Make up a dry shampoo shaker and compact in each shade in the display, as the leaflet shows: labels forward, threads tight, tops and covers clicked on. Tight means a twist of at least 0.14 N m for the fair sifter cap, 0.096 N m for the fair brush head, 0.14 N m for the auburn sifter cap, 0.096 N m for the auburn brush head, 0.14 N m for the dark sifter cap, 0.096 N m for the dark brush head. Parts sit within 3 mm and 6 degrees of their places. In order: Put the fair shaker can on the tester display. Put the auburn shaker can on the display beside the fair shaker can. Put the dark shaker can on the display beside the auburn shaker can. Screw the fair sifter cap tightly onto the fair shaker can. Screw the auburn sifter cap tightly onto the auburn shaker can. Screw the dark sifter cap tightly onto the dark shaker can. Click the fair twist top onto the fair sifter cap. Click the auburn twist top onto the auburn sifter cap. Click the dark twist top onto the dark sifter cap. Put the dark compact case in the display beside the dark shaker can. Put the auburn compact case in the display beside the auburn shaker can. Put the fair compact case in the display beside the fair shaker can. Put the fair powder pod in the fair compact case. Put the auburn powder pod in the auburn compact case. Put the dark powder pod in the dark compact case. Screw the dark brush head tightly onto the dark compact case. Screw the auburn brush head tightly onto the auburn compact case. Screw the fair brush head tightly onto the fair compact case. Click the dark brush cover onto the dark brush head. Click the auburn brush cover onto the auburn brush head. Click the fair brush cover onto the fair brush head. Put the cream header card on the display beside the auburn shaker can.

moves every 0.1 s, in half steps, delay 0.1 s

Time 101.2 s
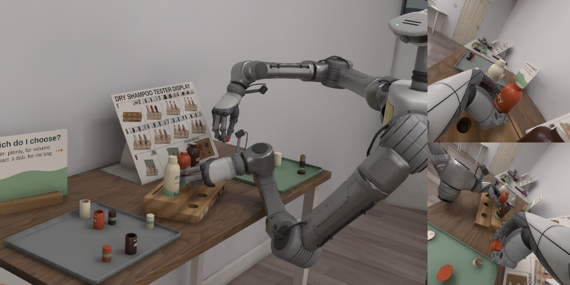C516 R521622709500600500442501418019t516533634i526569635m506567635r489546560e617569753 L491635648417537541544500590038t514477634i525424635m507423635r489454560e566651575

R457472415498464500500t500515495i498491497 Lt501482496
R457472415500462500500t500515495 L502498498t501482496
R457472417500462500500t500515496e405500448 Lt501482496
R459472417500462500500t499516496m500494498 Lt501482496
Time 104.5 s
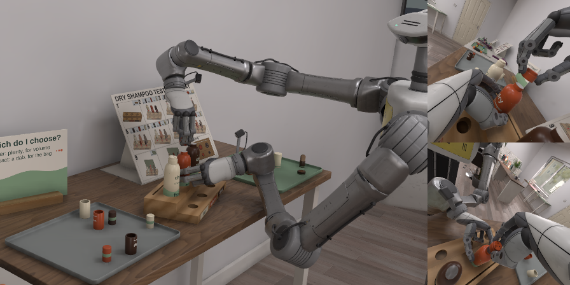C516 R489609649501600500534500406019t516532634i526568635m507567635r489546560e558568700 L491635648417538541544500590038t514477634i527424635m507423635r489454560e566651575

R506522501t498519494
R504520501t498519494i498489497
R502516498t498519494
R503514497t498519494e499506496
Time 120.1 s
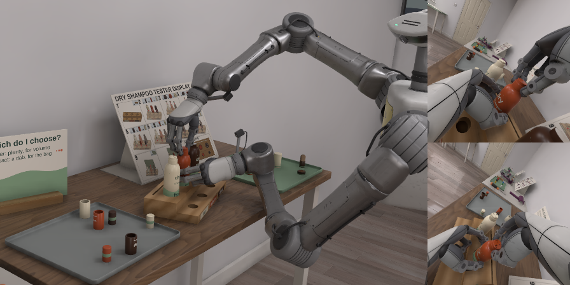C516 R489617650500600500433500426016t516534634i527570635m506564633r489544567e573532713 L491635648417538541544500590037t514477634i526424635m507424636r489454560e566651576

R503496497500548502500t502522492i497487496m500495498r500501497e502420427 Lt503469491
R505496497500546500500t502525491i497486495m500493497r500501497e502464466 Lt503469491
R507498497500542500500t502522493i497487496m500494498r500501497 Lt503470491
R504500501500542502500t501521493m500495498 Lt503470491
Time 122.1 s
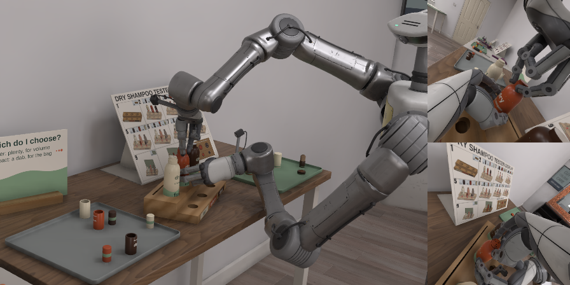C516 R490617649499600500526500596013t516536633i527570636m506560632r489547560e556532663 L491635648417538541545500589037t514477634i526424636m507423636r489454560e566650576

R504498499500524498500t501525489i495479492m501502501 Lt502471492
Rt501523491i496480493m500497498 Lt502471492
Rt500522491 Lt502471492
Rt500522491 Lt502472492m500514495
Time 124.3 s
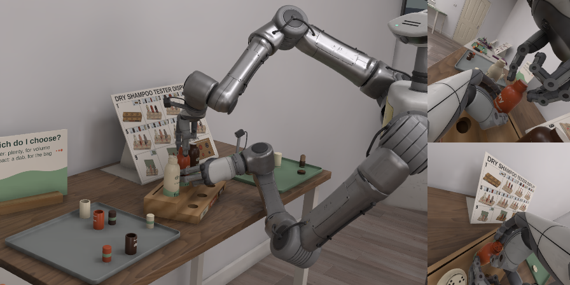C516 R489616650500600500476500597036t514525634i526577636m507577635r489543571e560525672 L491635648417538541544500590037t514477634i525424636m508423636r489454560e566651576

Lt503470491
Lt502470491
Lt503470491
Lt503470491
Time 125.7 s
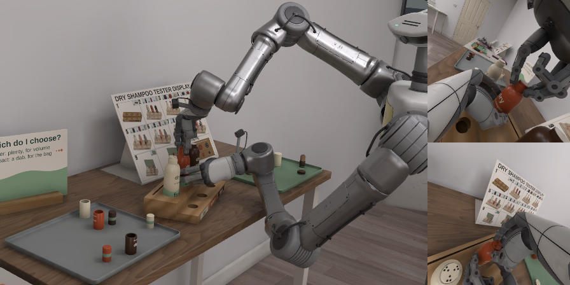C516 R490616650500600500464501593018t516534633i525570635m506566633r489544569e561523675 L491635648417538541544500590037t514477634i526424635m506424636r489454560e566651576

R502498500500504502500t502526491r500500497 Lt503468490
R502498498500532500500t502526490m500491497r500500497e488514471 Lt503468490
R503498497500566500500t501520493i497487496m500495498r500501497 Lt503468490
R504498493500580500500t501521493r500501497 Lt503468490
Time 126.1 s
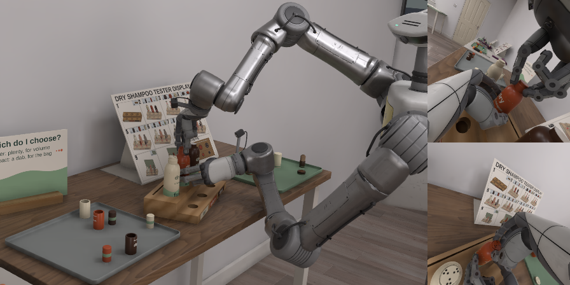C516 R490616650500600499473501596017t516534633i526569635m506565634r489544565e561524673 L491635648417538541544500590037t514477634i526424635m506424636r489454560e566651576

R504500493500576498500t501524491i497485495m500496498r500501497 Lt503469491
R503498495500556498500t502526490i497483494m500496499 Lt503469491
R503498497500534500500t501523491m500496498r500501498 Lt503469491
R502498498500516500500t501524491i497479493m500494498r499502499 Lt502470491
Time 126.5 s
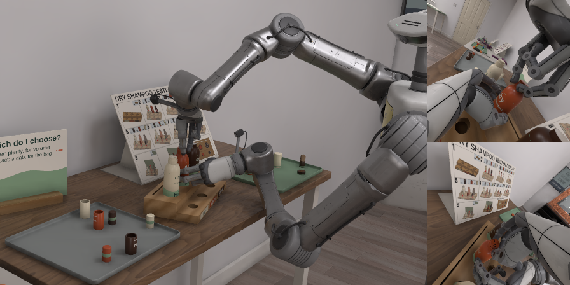C516 R490616649500600499522501597012t516537633i526571636m506559631r489545561e556531664 L491635648417538541544500590037t514477634i526424636m506423636r489454560e566650576

Rt501524491 Lt502470491m500515495
Rt501525490i496478492m500497499 Lt502470491
Rt501523491 Lt502470491
Rt501518493i495482494 Lt502470491
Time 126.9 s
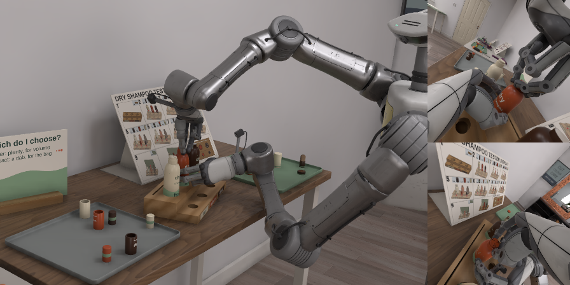C516 R490616649500600499529501596008t517538633i528571636m506554629r489547560e556532663 L491635648417538541545500590037t514477634i526424636m507424636r489454560e566651576

Rt500507498i498493498 Lt502470491
R500498500500502500500t500500499i501500500 Lt502471491
Rt500499500i501501500m500501500 Lt502471491
Rm500502500 Lt502471491
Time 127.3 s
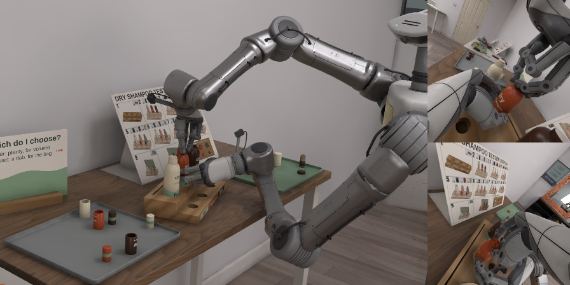C516 R490616649500600499529501596011t516536633i528572636m506554629r488547560e556533663 L491635648417538541544500590037t514477634i526424636m507424636r489454560e566651576

Ri500501500 Lt502470491
Rt500499500i500502500m500504501 Lt502470491
Rt499494500i499505499m500512503r500499503 Lt502470491
R502498500502496500500t498488500i498506499m501522505r500499505 Lt502470491
R502498502502466500500t498491501i498503500m501525505r500499506e510482512 Lt502470491
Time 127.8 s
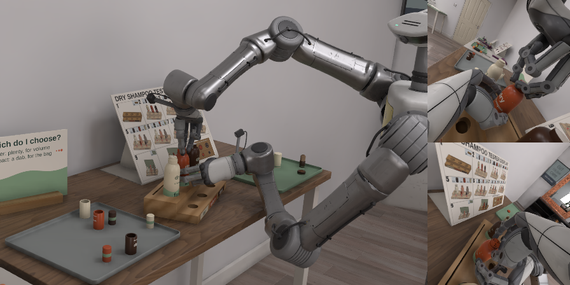C516 R490616649500600499530501595017t516533633i528575636m506558630r488546561e556533663 L491635648417538541544500590037t514477634i526424635m507424636r489454560e566651576

R499498504500432502500i498500500r501499506 Lt502470491
R501498504498420502500i499498500m500503501r501499505 Lt503470491
R501498504500424500500m500496501r500498504e520468548 Lt503470491
R500498502500444500500 Lt503470491
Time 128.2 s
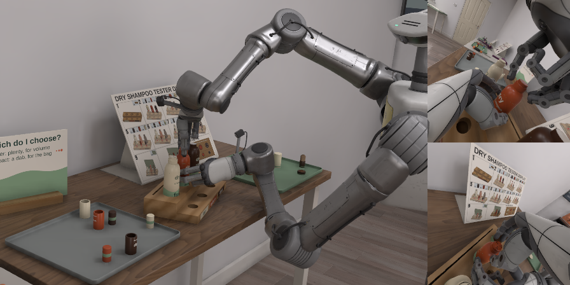C516 R489616650500600499492501600039t514524634i526578636m507582635r489545569e559527669 L491635648417538541544500590037t514477634i526424635m507424636r489454560e566651576

R500498498500468502500 Lt503470491
R502498498498486502500r500500501 Lt503470491
Lt503470491
Lt503470491
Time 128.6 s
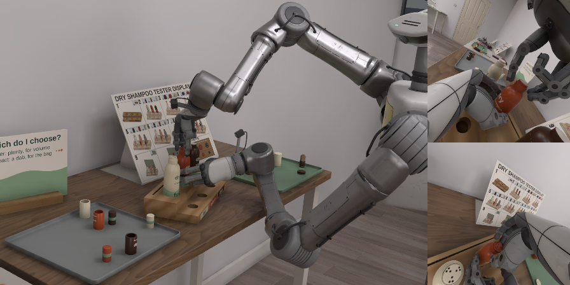C516 R489616650500600500464500593037t514524634i526577635m507577636r489543571e561523674 L491635648417538541544500590037t514477634i526424635m507424636r489454560e566651576

Lt503470491
Rt500501500i500498500m500498500 Lt503470491
R504498501t501505500i500495500m500494500 Lt503470491
R508498502t501508500i500492500m500491500 Lt503470491
Rt502510500i500490500 Lt503470491
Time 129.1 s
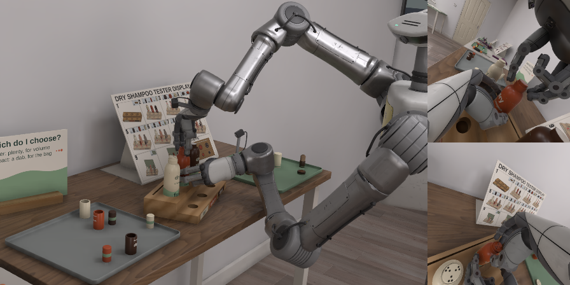C516 R489616650500600499464501593033t514525634i526575635m507575636r489543571e561523675 L491635648417538541544500590037t514477634i526424635m507424636r489454560e566651576

R504498501t501506500i500494500m500494499 Lt503470491
Rt500502499i499498499m500498499 Lt503470491
Rt501514495i498493497m499493497r500500498 Lt503470491
Rt503526491i498487496m499489495r500500497 Lt503470491
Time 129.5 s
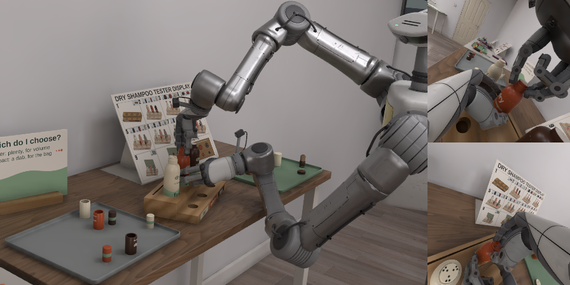C516 R490616650500600499464501593021t515531634i526569636m507567635r489543571e562522675 L491635648417538541544500590037t514477634i526424635m507424636r489454560e566651576

Rt503530489i498485495m499487494r500500497 Lt503470491
Rt502527491m500490496r500500497 Lt503470491
R502498498502504500500t501519494i497487496m500494498r500500497 Lt503470491
R503498497502534500500t502522492i497485495m500493497r500500497 Lt503470491
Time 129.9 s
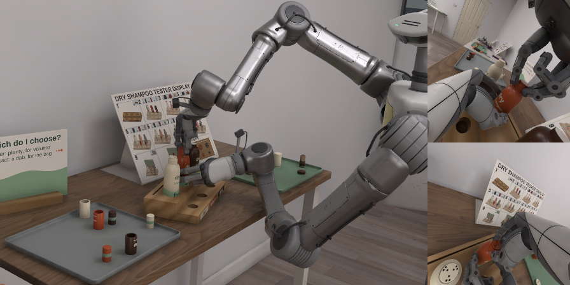C516 R490616650500600499464501593016t516534634i527569636m506563634r489544568e562522675 L491635648417538541544500590037t514477634i526424635m507424636r489454560e566651576

R503498495500566500500t502526490i497484494m500491496r500501497 Lt503470491
R502500492500580500500t502529489i497482494m500490495r500501497e473544439 Lt503470491
R502500492500576498500t502528489r500501497e474548441 Lt503470491
R503498495500556498500t502526489i496480493m499496498r500501497 Lt503470491
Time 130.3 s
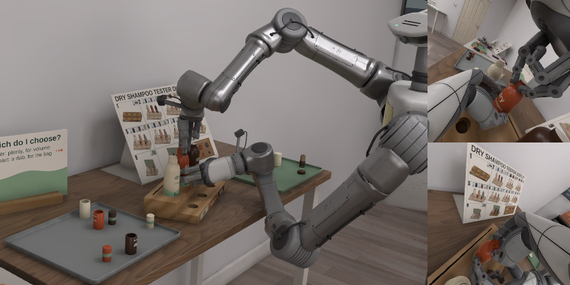C516 R490617649500600499508501600011t516536633i527570636m507557631r489544564e558527667 L491635648417538541544500590037t514477634i526424636m507424636r489454560e566651576

R503496497500534500500t501524490i496478492m500502502 Lt503470491
R502498500502516500500t501521492i496478492m500499500r500501498 Lt503470491
Rt500520492r500501499 Lt502470492
Rt500521492i496477492m500494498r500501499 Lt502470492
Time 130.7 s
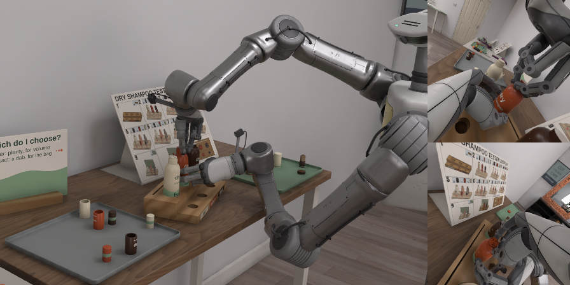C516 R490617649500600500529500596007t517539632i526570636m506555631r489546561e556532662 L491635648417538541544500590037t514477634i526424636m507423636r489454560e566651576

Rt500520493m500497500 Lt502471492
Rt500515495i497482495m500499500 Lt502472492
Rt500506498i499493498m500502500 Lt502472492m499514495
Rt500500499i500501500 Lt502472492i498515496
Rt500500499m500503500 Lt502472492
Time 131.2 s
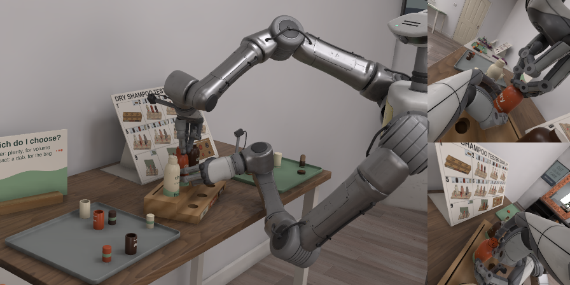C516 R490616649500600500529500596007t517538633i526570636m506553630r489546560e556532662 L491635648417538541544500590037t514477634i526424636m506423636r489454560e566651576

Rt500500499i500501499 Lt502471492
Rm500502501 Lt502471492
Rt500498500i500502500m500503501 Lt502471492m500515495
Rt499493501i500506500m500510502r500499503 Lt502471492
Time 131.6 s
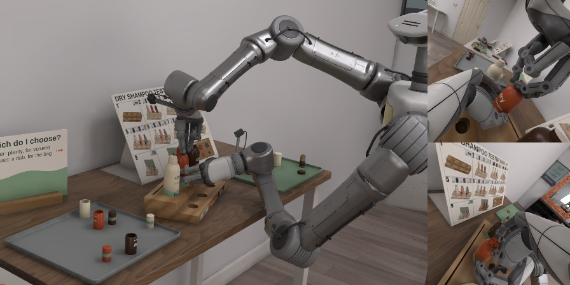C516 R490617649500600500529500596012t516536632i526573636m506555630r489546560e556532662 L491635648417538541544500590037t514477634i526424636m506423636r489454560e566651576

R502498500500498500500t498488501i500508499m501517503r500499506 Lt502471492
R502498500500478500500t498489501i499505499m500518504r500499506 Lt502471492
R504498501500454500500t499494501i499500500m500514503r500499506 Lt502472492m499514495
R505496503500430500500t500499501i500497501m500506502r500499505 Lt502472492
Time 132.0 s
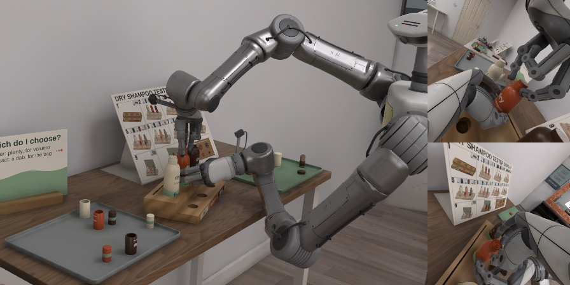C516 R490617649500600500519500598036t514525633i526580635m507573634r489545566e556531663 L491635648417538541544500590037t514477634i526424635m507424636r489454560e566651576

R505498503500416502500r500499504e525458555 Lt502471492
R505498503498408502500i500498500 Lt503470491i498515496m500515495
R504498501498406502500r500499501 Lt503470491i498516496
R502496502500406502500e529480580 Lt503470491
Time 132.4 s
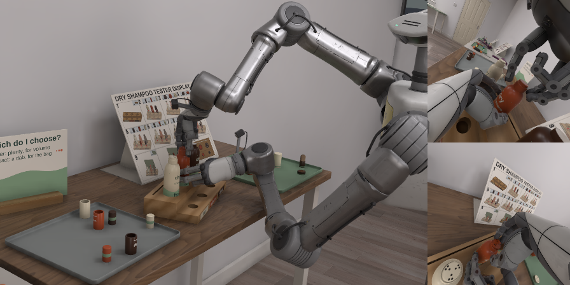C516 R490617649500600500460500591036t514525634i526577636m507577635r489544571e561523673 L491635648417538541544500590037t514477634i526424635m507424636r489454560e566651576

R502498502500406502500 Lt503470491
R502498502498406500500e531500589 Lt503471492i497515496
R500500502498406500500 Lt503471492m499514495
R498498502498406502500e530518585 Lt503471492
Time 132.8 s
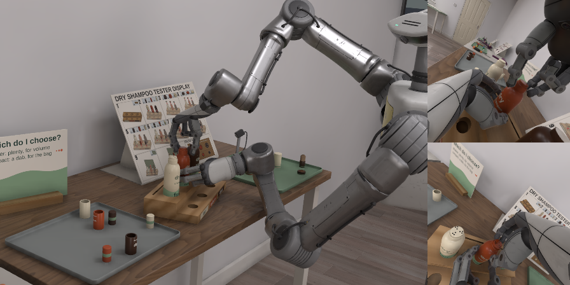C516 R490616650501600501411500546036t514525634i525576636m507577635r489543571e568519690 L491635648417538541544500590037t514477634i526424635m507424636r489454560e566651576

R498498502498408502500 Lt503471491
R498498500498418502500 Lt503470491m500515495
R497498497496434501500e512508529 Lt503469491i498516496
R498498498496460501500 Lt503468490i498517495
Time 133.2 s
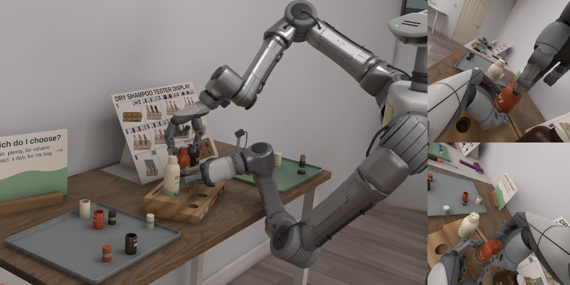C516 R490617650500600501401500486036t514525634i525576636m507577635r489543571e573522704 L491635648417538541544500590037t514477634i525424635m507424636r489454560e566651576

R498496498498484502500 Lt503469490
Lt503469491
Lt503469491
Rt500502500i500498500m500499500 Lt503469490
R500498502t501505500i500494500m500495500 Lt503469491i498516496
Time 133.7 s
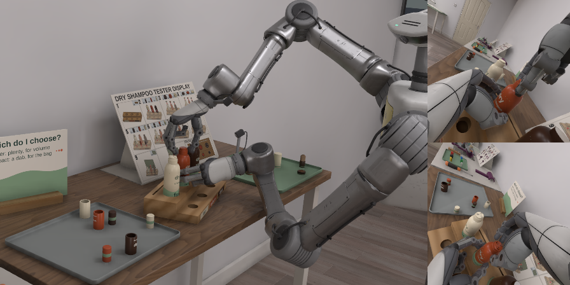C516 R489616650500600500404500474036t514525634i525576636m507577635r489543571e574522706 L491635648417538541544500590037t514477634i525424635m507424636r489454560e566651576

R499498506t501508500i500491500m500492500 Lt502470491
R499498504t502510500i500494500m500490500 Lt502470491
Rt501504500i500494500m500495500 Lt502471491i499515496
Rt500499500i500499500m500495500 Lt502471492m499514495
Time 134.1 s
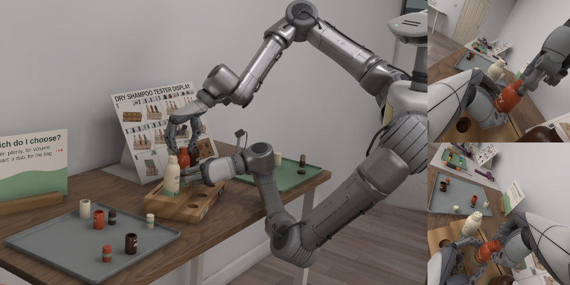C516 R489616651500600499403499474022t515531635i526570636m507569635r489543571e574522706 L491635648417538541544500590037t514477634i525424635m507424636r489454560e566651576

Rt501510497i499492498m500497498r500500499 Lt502471492
Rt502523492i498488496m499492496r500500497 Lt502472492
Rt504533487i497483494m499489494 Lt502472492
Rt503531488r500500497 Lt502472492
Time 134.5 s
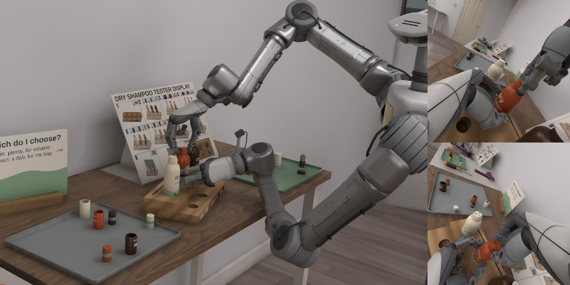C516 R488616651500600499403500474018t516532634i526569636m507565634r489543570e574522706 L491635648417538541544500590037t514477634i526424636m507424636r489454560e566651576

R502498498500502500500t503530488i497481493r500500497 Lt502472492
R501496496500518500500t502527490i497482494m500493497r500500497 Lt502471492
R501498496500538500500t501521493i498485495m500496499r500501497 Lt502471491
R503498497500550500500t502522493i498484495r500501497e485502476 Lt502471492
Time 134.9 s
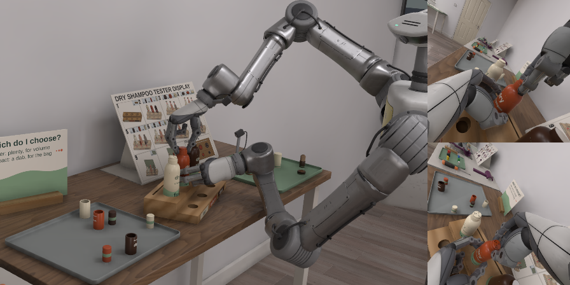C516 R488616651500600499402500479016t516534634i526569636m506563633r489543566e574522706 L491635648417538541544500590037t514477634i526424636m506424636r489454560e566651576

R502498498502554500500t502526491i497483494m500494498r500501497 Lt502471491i497516495m500515495
R501496496502552500500t502528489i496482493m500493497r500501497 Lt502468490i497518495m500516494
R501496496500546500500t502528489i496481493 Lt503468490m500517494
R501498496500534500500t502526490m500498499r500501498 Lt503467489i498521494m499518493
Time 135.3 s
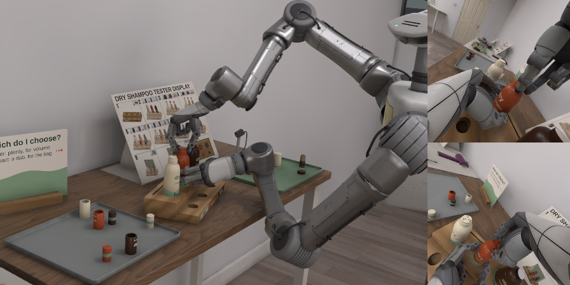C516 R489617651500600499401500514013t516535634i527569636m506559633r489545562e572522702 L491635648417538541545500590036t514476634i526423636m507423636r489454560e566651576

R501498496502520500500t501524491i496481493m500498498r500502499 Lt503467489
R501496496502510500500t501521492m500500499 Lt502467489
Rt501520493i496482494 Lt502468489
Rt501520493m500501501 Lt502468489
